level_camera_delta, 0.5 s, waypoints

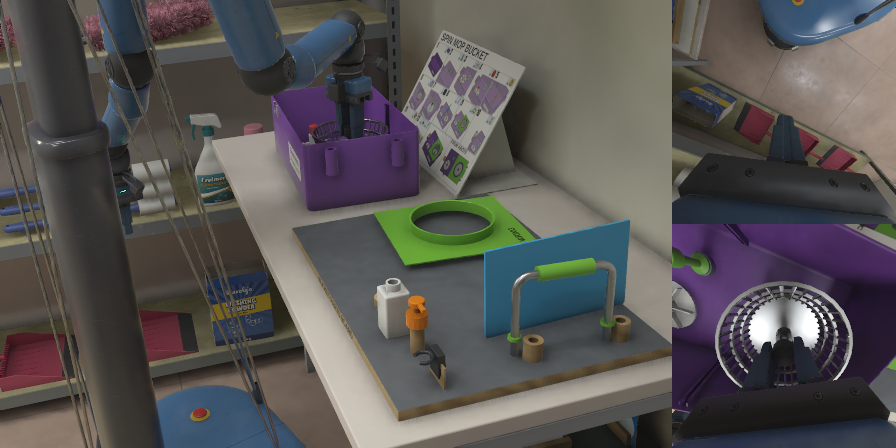R 0 558 1650, 0 100 0, 68 0 -73, 29. L -566 817 1767, 0 100 0, -82 0 -57, 0. Base. Camera 1487, -2 43 90, 100 6 0

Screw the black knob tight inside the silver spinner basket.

R498520499500500500496 L500500500499500500500 B500500500
